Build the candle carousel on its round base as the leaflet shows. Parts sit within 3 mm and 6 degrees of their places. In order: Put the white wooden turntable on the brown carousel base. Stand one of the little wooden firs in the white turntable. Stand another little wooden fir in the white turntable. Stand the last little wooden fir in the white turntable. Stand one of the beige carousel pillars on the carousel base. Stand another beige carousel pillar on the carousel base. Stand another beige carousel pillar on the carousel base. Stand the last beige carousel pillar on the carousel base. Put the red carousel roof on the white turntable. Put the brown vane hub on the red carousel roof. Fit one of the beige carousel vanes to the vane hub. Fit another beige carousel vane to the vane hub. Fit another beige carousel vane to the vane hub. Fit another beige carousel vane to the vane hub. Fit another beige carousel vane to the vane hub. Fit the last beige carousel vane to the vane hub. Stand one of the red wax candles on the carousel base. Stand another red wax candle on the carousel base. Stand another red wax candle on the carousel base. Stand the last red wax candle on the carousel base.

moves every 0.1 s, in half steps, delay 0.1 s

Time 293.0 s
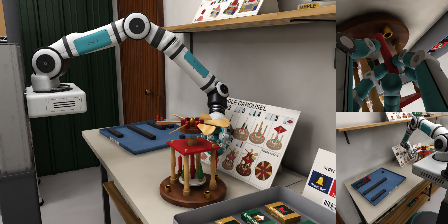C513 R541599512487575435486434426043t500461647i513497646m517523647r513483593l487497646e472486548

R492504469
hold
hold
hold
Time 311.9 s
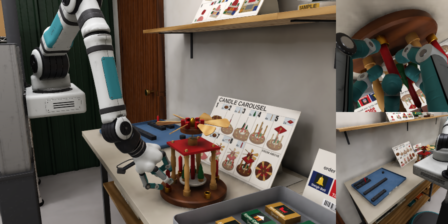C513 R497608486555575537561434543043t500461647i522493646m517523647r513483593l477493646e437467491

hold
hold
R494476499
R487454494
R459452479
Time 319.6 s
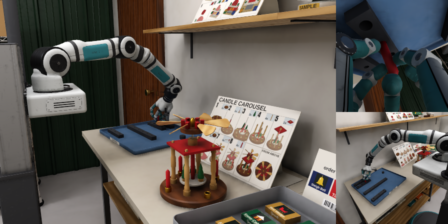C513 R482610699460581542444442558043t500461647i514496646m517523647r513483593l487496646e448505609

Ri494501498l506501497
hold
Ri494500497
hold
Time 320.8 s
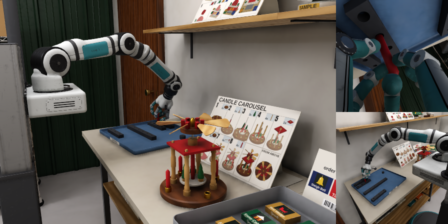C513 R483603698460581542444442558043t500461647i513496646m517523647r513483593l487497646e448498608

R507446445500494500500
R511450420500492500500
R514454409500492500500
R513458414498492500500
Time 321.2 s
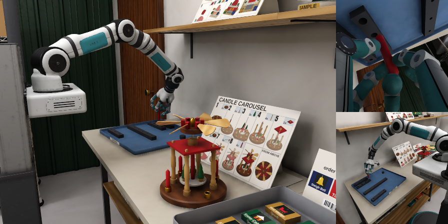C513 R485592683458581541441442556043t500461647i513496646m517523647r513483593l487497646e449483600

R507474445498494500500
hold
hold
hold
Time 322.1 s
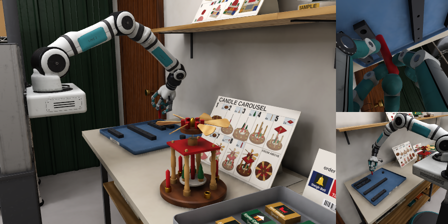C513 R486590676457582539439442555043t500461647i513496646m517523647r513483593l487497646e450479596

B498475500
B497466500
B496459499
B496453499
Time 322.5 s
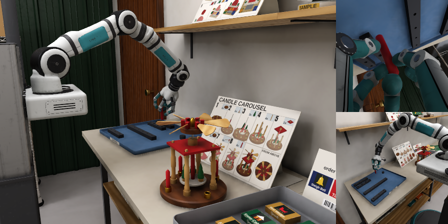C513 R491589662457582539440442555043t500461647i513496646m517523647r513483593l487497646e455479583

B496447499
R498498498 B495441500
B495437499
B495434499
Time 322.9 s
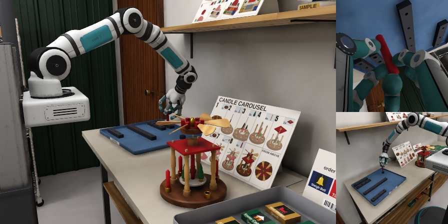C513 R500590638457582539440442555043t500461647i513496646m517523647r513483593l487497646e463479559

B495432499
B494431499
B494431499
B494432500
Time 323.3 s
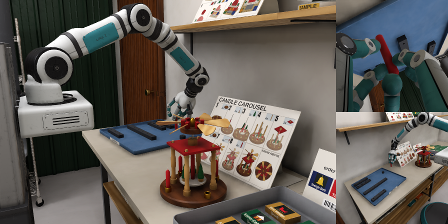C513 R510589608457582539440442555043t500461647i513496646m517523647r513483593l487497646e473479530

B494435500
B495438499
B495442499
B496447499
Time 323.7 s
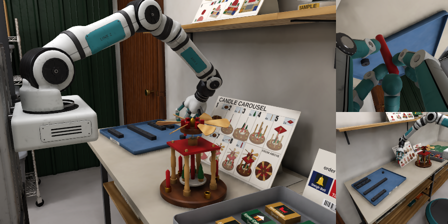C513 R520589582457581539440442555043t500461647i513496646m517523647r513483593l487497646e482479504

B496453499
B497460500
B497467500
B498475500
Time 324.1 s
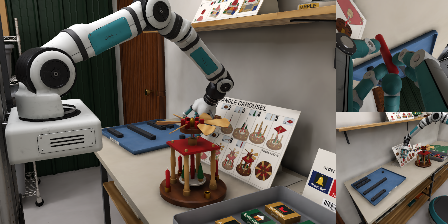C513 R526589564457581539440442555043t500461647i513496646m517523647r513483593l487497646e489479486

B499484500
B499493500
hold
hold
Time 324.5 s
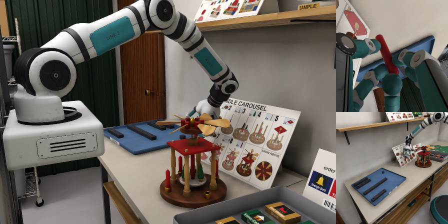C513 R527590560457581539440442555043t500461647i513496646m517523647r513483593l487497646e490479482

hold
hold
hold
hold
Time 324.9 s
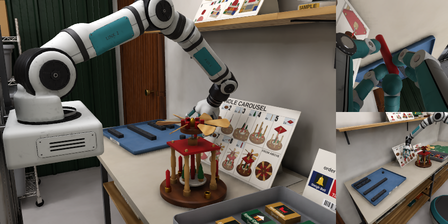C513 R527589561457582539440442555043t500461647i513496646m517523647r513483593l487497646e490479482

hold
R529518460502498498500
R558538420503496496500
R569544400505496495500
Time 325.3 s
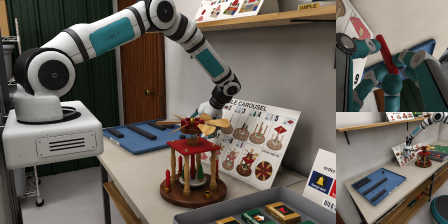C513 R533594552458582540438442554043t500461647i513496646m517523647r513483593l487497646e494482478

R565536400505496493500
R561528399503496492500
R559518395503496492500
R556508390505496491500
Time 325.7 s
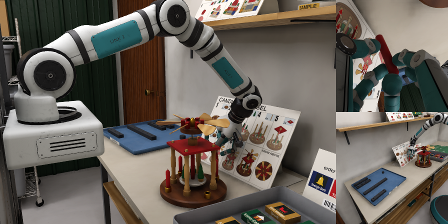C513 R548601530461582541434444550043t500461647i513496646m517523647r513483593l487497646e502484468

R553498386505496491500
R549486384505496491500
R541480385505496491500
R529480383503494494500
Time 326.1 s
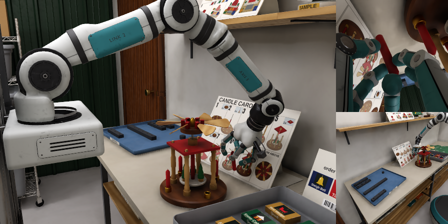C513 R559599506465583544429446545043t500461647i513496646m517523647r513483593l487497646e506481455

R510484382498490498500
R477488390493484505500
R444496401487480512500
R422502416486478516500
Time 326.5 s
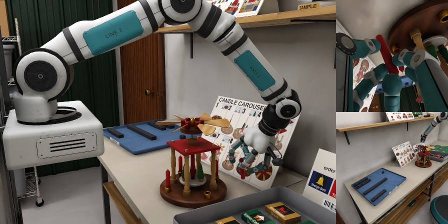C513 R555597481459583536426446540043t500461647i513496646m517523647r513483593l487497646e506476445

R411506435486480518500
R413508465488486516500
R422512492491490509500
R433512511
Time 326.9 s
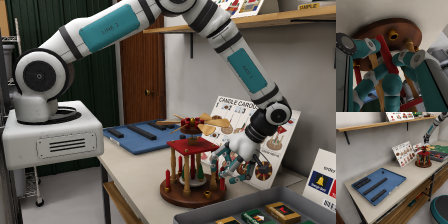C513 R536599472447581525427441536043t500461647i513496646m517523647r513483593l487497646e503472444

R444510518498498502500
R467504512
hold
hold
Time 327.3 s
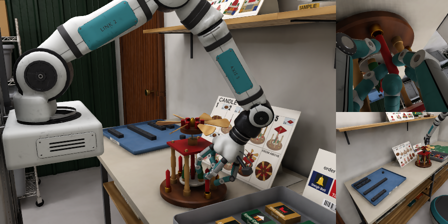C513 R529601475446581524428441536043t500461647i513496646m517523647r513483593l487497646e502469446

hold
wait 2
R498500498
R498500500
hold
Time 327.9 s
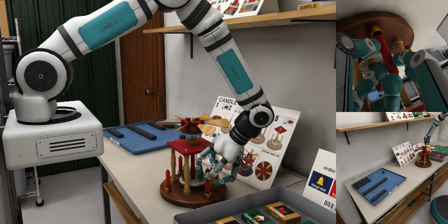C513 R529601475446581524428441536043t500461647i513496646m517523647r513483593l487497646e502470446

hold
hold
R499502496
R501504496502500500500
R499504496
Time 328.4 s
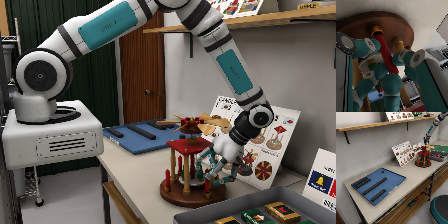C513 R529601475446581524428441536043t500461647i513496646m517523647r513483593l487497646e502470446

R498504498
R496504501
R496504503
R496504503
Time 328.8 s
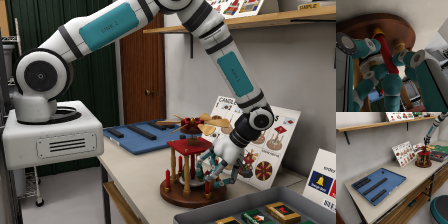C513 R529603475446580524428441536043t500461647i513496646m517523647r513483593l487497646e503471446

R498506500
R500512498
R499518496
R499520496
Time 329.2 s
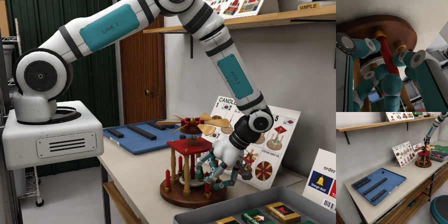C513 R529605475446580524428441535043t500461647i513497646m517523647r513483593l487498645e504473447

R500518498
R500512498
hold
hold
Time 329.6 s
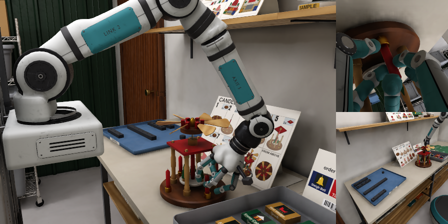C513 R529608475446580524428441535043t500461647i513498645m517523647r513483593l487499645e505475447

hold
Ri504499500l496499500
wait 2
Ri504498500l496498500
Ri504497500l497497500
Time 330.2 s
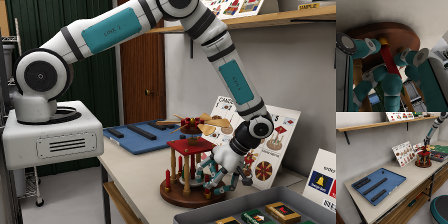C513 R529608475446580524428441536043t500461647i516497645m517523647r513483593l484498645e505475447

Ri504497500l496496500
Ri505497502l494496502
hold
hold
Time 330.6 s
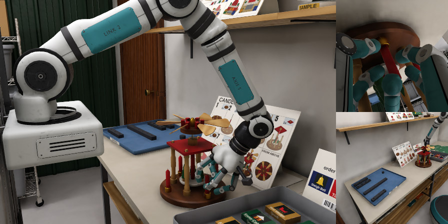C513 R529608475446581524428441536043t500461647i521494646m517523647r513483593l479494645e505475447

R514486484498502498500i501499500
R530472470492506497500
R550466467479514491500
R567466471470520486500
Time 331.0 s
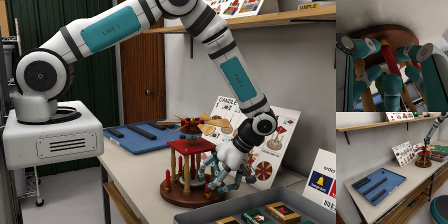C513 R534605471448583522428444541043t500461647i523493646m517523647r513483593l477493646e504472445

R575466470486506486500
R566470465509488491500
R541480474512488496500
hold
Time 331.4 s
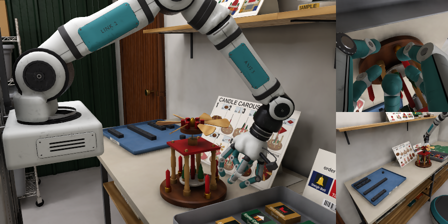C513 R549598464456588518424453545043t500461647i523493646m517523647r513483593l477493646e504472441

R498498498
hold
hold
hold
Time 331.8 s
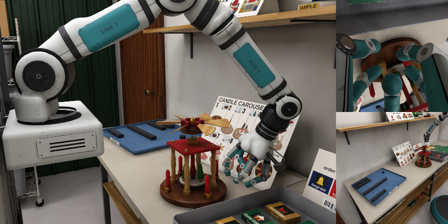C513 R550598464456588518424452544043t500461647i523493646m517523647r513483593l477493646e504472441

hold
hold
hold
hold
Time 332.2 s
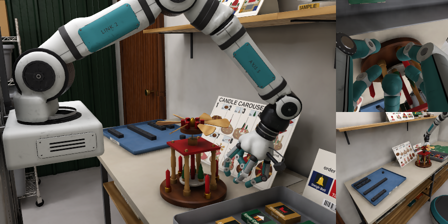C513 R550598464456588518424452544043t500461647i523493646m517523647r513483593l477493646e504472441

hold
hold
hold
hold
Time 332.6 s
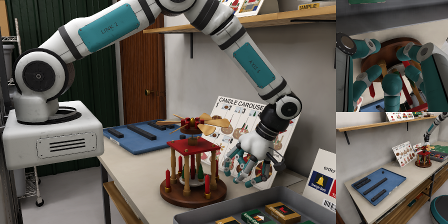C513 R550598464456588518424452544043t500461647i523493646m517523647r513483593l477493646e504472441

done
